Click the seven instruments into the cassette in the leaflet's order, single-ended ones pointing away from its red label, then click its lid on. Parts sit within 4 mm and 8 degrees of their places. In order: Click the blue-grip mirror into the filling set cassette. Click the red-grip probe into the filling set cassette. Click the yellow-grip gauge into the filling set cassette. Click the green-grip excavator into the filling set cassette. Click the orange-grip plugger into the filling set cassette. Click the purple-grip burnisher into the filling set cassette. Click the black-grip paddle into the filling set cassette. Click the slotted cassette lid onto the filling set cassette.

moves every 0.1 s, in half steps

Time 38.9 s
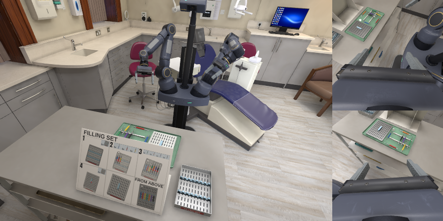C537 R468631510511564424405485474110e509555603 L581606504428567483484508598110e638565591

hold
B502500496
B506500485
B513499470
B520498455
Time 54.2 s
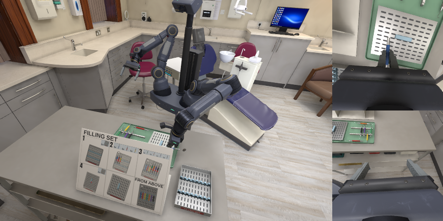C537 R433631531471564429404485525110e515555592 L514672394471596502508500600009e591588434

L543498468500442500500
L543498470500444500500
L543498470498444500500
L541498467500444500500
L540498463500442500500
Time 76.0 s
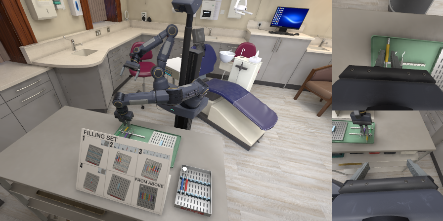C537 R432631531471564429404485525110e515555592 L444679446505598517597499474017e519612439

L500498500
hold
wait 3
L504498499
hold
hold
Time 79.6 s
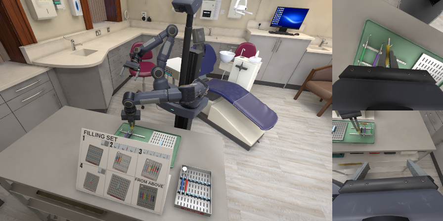C537 R432631531471564429404485525110e515555592 L456672437495598517599502514009e537602432

L562498458501444504500
L562498458501442504500
L562498458503442503500
L560498460501444502500
L563498456501444502500
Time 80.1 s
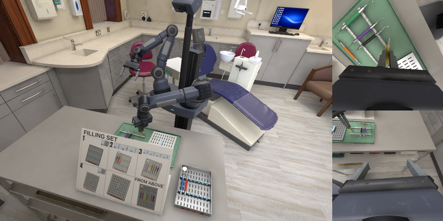C537 R432631531471564429404485525110e515555592 L472672426484598513580505560009e556595429

L560498458501444504500
L562498458501444504500
L562498458500444502500
L562498458500444502500
L563498456501444502500
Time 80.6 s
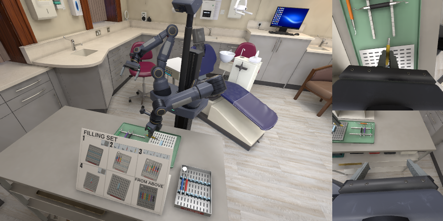C537 R432631531471564429404485525110e515555592 L488672415477597504541506591009e572587432

L562498458501444504500
L563498456501444504500
L562498458500446502500
L563498456500444502500
L565498457500444502500
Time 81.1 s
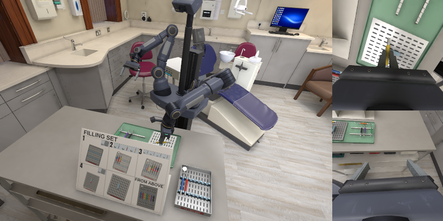C537 R432631531471564429404485525110e515555592 L504672404475597492492506599009e582580438

L562498458501446504500
L564498459501444504500
L563498456501444504500
L564498450500442502500
L562498444500444502500
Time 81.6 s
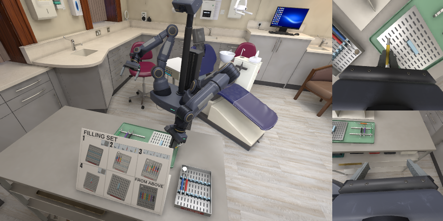C537 R433631531471564429404485525110e515555592 L520672392479596482445504583009e587576443

L560498433500444502500
L559498424501446502500
L554498410501448502500
L547498398500452502500
L538498392500458502500
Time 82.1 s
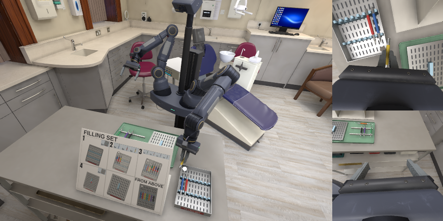C537 R433631531471564429404485525110e515555592 L534672371487596474413501549009e586579439

L531500388500462502500
L525506395500466502500
L521516410498474501500
L514528437498484501500
L509534465498492500500
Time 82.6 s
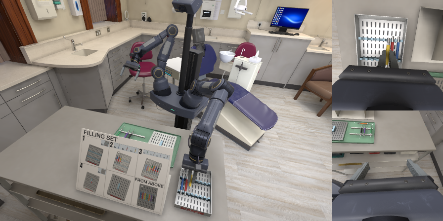C537 R433631531471564429404485525110e515555592 L540675346493596472403500524009e580594429

L503524486
hold
hold
hold
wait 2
L497496503
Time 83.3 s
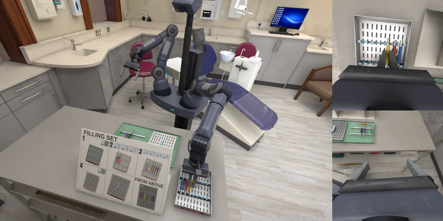C537 R433631531471564429404485525110e515555592 L541679344494596471403500523009e579597427

hold
hold
L499498504
L499498504500500502500
hold
L501506504
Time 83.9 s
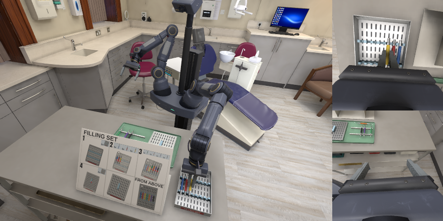C537 R433631531471564429404485525110e515555592 L540678345493596471403500523009e579597427

L502514507500500500510
L502518507500500500505
L501514502
L500510502
hold
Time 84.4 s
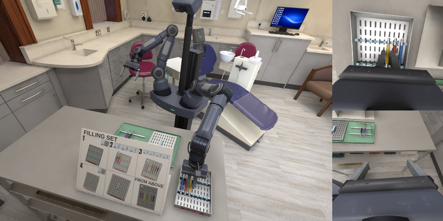C537 R433631531471564429404485525110e515555592 L540682345493596471403500523014e579598427

hold
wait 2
L500494502
L500490502500500500486
L500488502
hold
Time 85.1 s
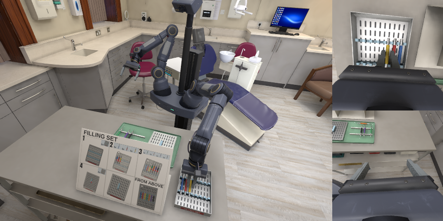C537 R433631531471564429404485525110e515555592 L540681345493596472403499523014e579597427

hold
hold
hold
hold
L500504502
L500512502
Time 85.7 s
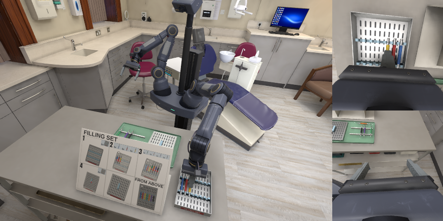C537 R433631531471564429404485525110e515555592 L540682345493596472403499523000e579597427

L500520502
L500522502
L501524502
hold
hold
L501500504e494496500
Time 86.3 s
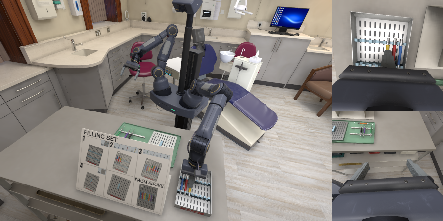C537 R433631531471564429404485525110e515555592 L540682345492595470403500523000e579598427

L500474508e494480509
L495448530
L490432557498500500517
L484452587496500501500
L479480606496502501500
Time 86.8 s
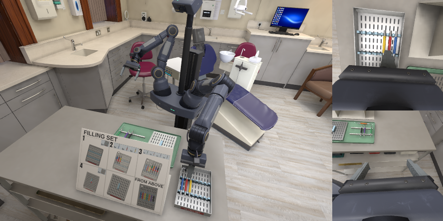C537 R433631531471564429404485525110e515555592 L538672355493595470403500523000e581585434

L476498611498502501500
L469498614498502501500
L460498609498500501500
L449498605498500501500
L435498593496500501500
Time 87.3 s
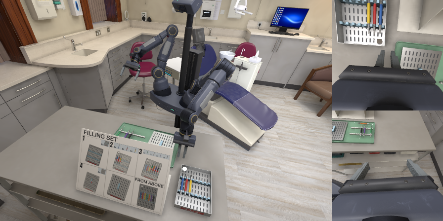C537 R433631531471564429405485525110e515555592 L529671383491594467403499524017e580570446

L421498583496502501500
L408498569
L403500558498502501500
L396500550496500501500
L393500547496500501500
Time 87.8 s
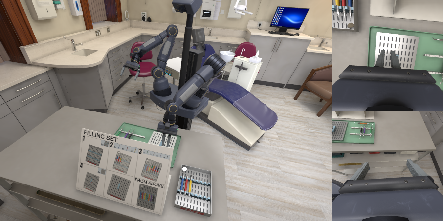C537 R433631531471564429405485525110e515555592 L506671400490593464403499525017e566568448

L395498541496500501500
L393498541496502501500
L395498541
L392498545498502501500
L392496543495500503500
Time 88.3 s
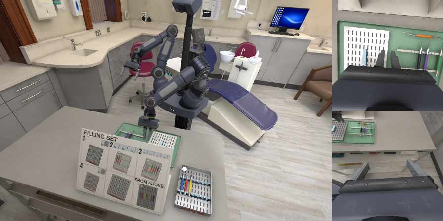C537 R432631531471564429405485525110e515555592 L478671410490592461403500526017e547572448

L394496543
L396498542496502501500
L394498543496502501500
L394498543495502503500
L396498542495502503500
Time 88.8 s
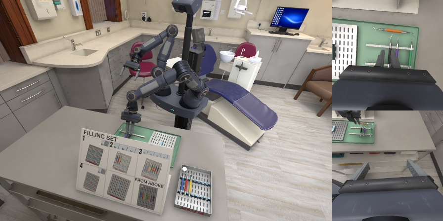C537 R432631531471564429405485525110e515555592 L451671421488590458404500527017e526580453

L406506538
L415514534498500501500
L440528524498500501500
L467532514
L488522505
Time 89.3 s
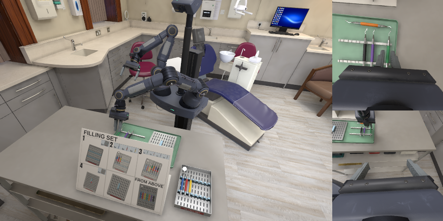C537 R432631531471564429404485525110e515555592 L432676428488589456404500527017e511591458

L498508501
hold
hold
hold
hold
L504498499
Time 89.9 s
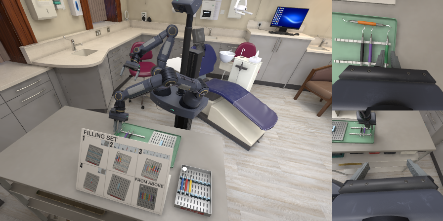C537 R432631531471564429404485525110e515555592 L431677428487589456404500527017e510592458

hold
L504500499
hold
hold
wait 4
L502508499
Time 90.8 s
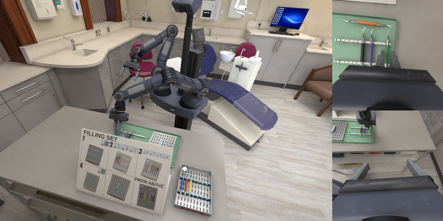C537 R432631531471564429404485525110e515555592 L432678428487589456404500527017e510592458

L505518497
L505524497
L502522499
L502514500
hold
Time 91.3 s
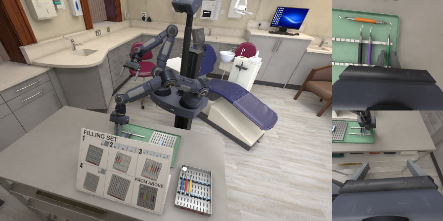C537 R432631531471564429404485525110e515555592 L432683427487589456404500527017e509594458

hold
L501498502500500500483
hold
hold
L502498500
hold
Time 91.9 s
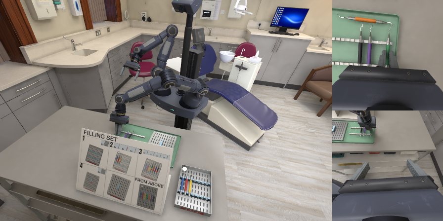C537 R432631531471564429404485525110e515555592 L432683428488589456404500527009e509595458

hold
hold
hold
L502474500
L509452498
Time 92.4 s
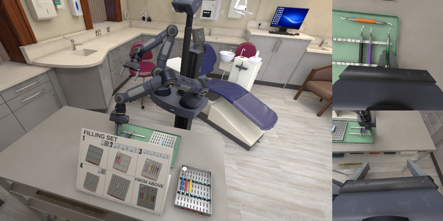C537 R432631531471564429404485525110e515555592 L432680427487589456404500527009e509594458

L532438488
L562446476
L587464466
L601486462500498500500
L610498458
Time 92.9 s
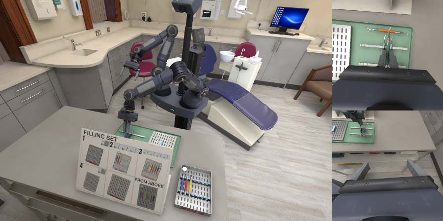C537 R432631531471564429404485525110e515555592 L450671420487589455404499527009e524581453

L607500459
L607500459
L605500461
L607498459500498500500
L605498459
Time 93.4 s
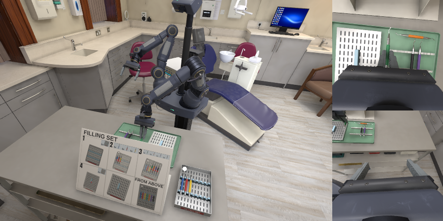C537 R432631531471564429404485525110e515555592 L477671410487589455403499526009e544572449

L608498457
L604500456500498498500
L601500453
L600498447
L595498442
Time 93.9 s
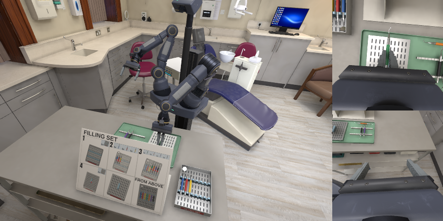C537 R432631531471564429404485525110e515555592 L503671397489589456403500525009e561567449

L593498435
L584498429
L579498423500498500500
L575498416
L570498413498498500500
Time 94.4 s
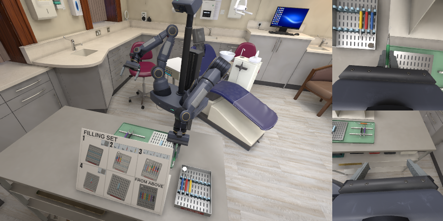C537 R433631531471564429404485525110e515555592 L524671377489589456403500524009e574570446

L566498410
L560498410
L562498404
L559500406
L554506417
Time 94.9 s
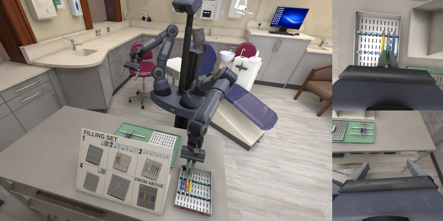C537 R433631531471564429404485525110e515555592 L540672353489589456403500524009e583580438

L547516427500498500500
L533528451
L518534471
L507522489
hold
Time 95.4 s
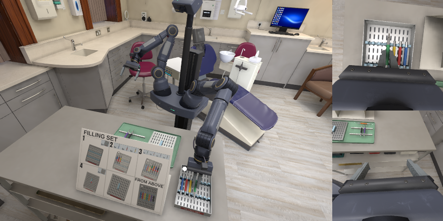C537 R433631531471564429404485525110e515555592 L546678344489589456403500523009e585591432

hold
L501498504
hold
L499506504
L499512504498500501510
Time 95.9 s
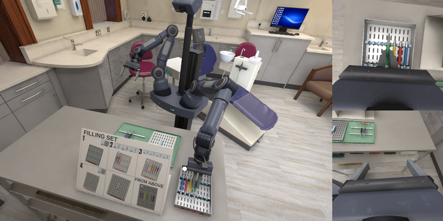C537 R433631531471564429404485525110e515555592 L546679344489589455403500523009e585591432

L497516503498500501505
L499516504500500500500
hold
hold
hold
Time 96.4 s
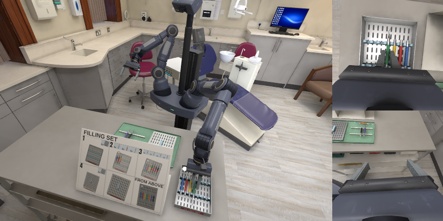C537 R433631531471564429404485525110e515555592 L545682344489589455403500523014e585592431

hold
hold
hold
hold
L500494502
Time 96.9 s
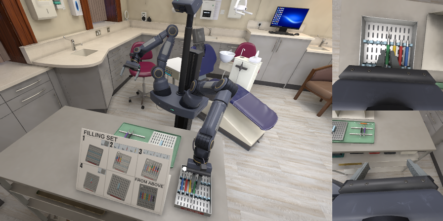C537 R433631531471564429404485525110e515555592 L545682344489589455403500523014e585592431

L500490502500500500486
L500488502
hold
hold
hold
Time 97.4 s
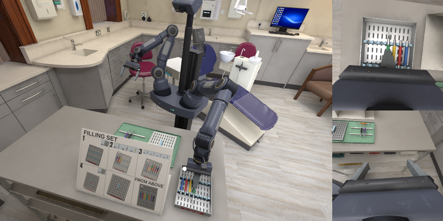C537 R433631531471564429404485525110e515555592 L545680344489589455403500523000e585591431

L500504502
L499512504
L499518504
L499522504
L499524504
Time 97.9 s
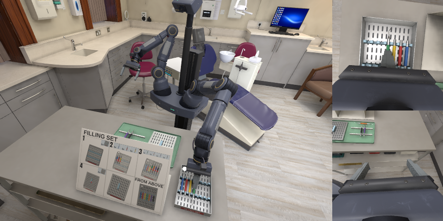C537 R433631531471564429405485525110e515555592 L545681344489588454403500523000e585592431

hold
hold
L499500504
L499476506504502499500
L486450521502510500500
L473432541500518500514
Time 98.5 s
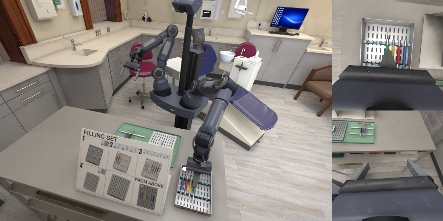C537 R433631531471564429404485525110e515555592 L544677345488589456403500526000e586589433

L457452563500528500500e511452532
L446478575500534500500
L441498578500538500500
L439500577500538500500
L437498569500538500500
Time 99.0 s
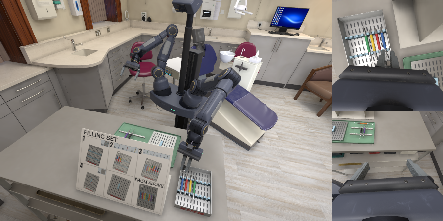C537 R433631531471564429405485525110e515555592 L531671363476589460415500552014e588580439

L428498564500538500500
L422498554500538500500
L417498549500538500500
L415498540502538500500
L410498537501538502500
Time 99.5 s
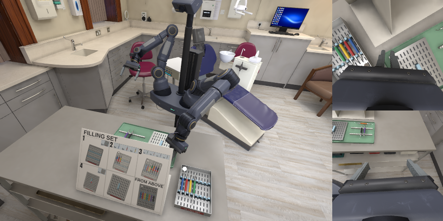C537 R433631531471564429404485525110e515555592 L511671376464589471437500578014e586583437

L412498531500538502500
L412498531500538500500
L412498531500538500500
L411498535500538500500
L413498534500536500500
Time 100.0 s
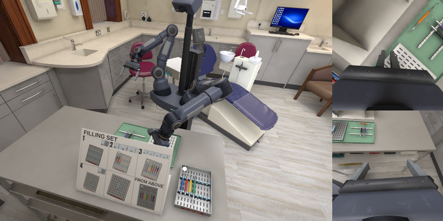C537 R432631531471564429404485525110e515555592 L488671384457589485466500594014e577592429

L411498533500536500500
L411498533500538502500
L413498534500538502500
L413498534500538502500
L413498534498536500500
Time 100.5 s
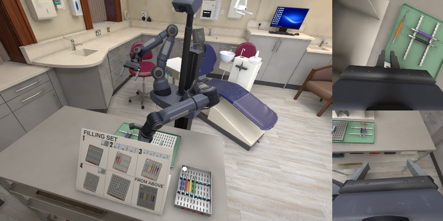C537 R433631531471564429405485525110e515555592 L465671392454589500499500600014e562603425

L413498534498536500500
L415500532500536500500
L425514528500532500500
L441530522500524500500
L461538515500514502500
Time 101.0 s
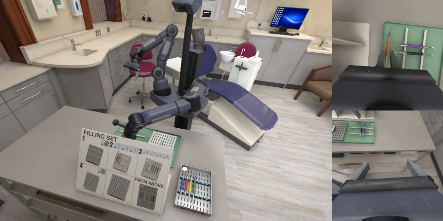C537 R432631531471564429404485525110e515555592 L445674399456589513528500596014e541614426

L479538509
L493524502
hold
L502500500
hold
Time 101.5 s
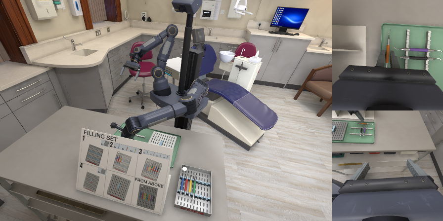C537 R432631531471564429404485525110e515555592 L442680400456588514530500595014e538618427

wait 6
L500498502
hold
hold
L501498502
hold
L501500502
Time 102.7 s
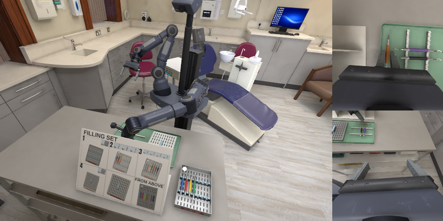C537 R432631531471564429404485525110e515555592 L442680400456588514530500595014e538618427

L502508500
L502518500
L502524500
L502522500
L502514500
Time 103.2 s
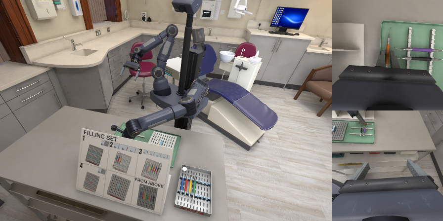C537 R432631531471564429404485525110e515555592 L442684400456588514530500595014e538621426

L502504500
hold
hold
L501498502500500500486
hold
hold
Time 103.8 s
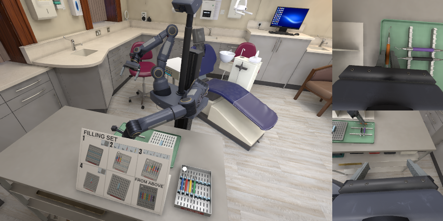C537 R432631531471564429404485525110e515555592 L442685400456589514530500595010e538621426

hold
hold
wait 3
L502472500
L506448500500498500500e503462505
L527428499500490500500e532444498
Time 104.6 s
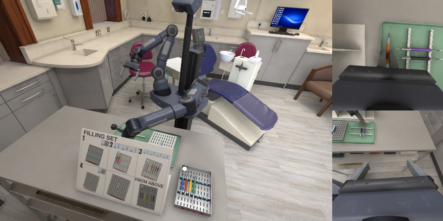C537 R432631531471564429404485525110e515555592 L443681400456589514529500596009e538618427

L555430495500482500500e564434492
L584454493500472500500
L603482491500464500500
L616498490500460500500
L616500490500460500500
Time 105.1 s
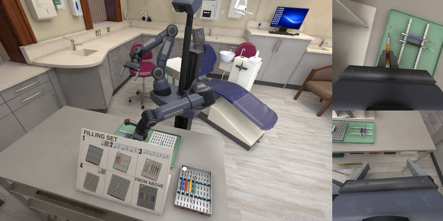C537 R432631531471564429404485525110e515555592 L463671398453588501504501600009e562601425

L614500492502460499500
L615500492500460498500
L618498491500460500500
L616498488500460500500
L611498485500460500500
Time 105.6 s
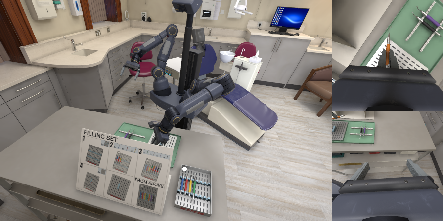C537 R433631531471564429404485525110e515555592 L493671395456588485468500595009e583585434

L604498479500460500500
L603500468500460498500
L595500460500460498500
L589498448500460500500
L585496441500460500500
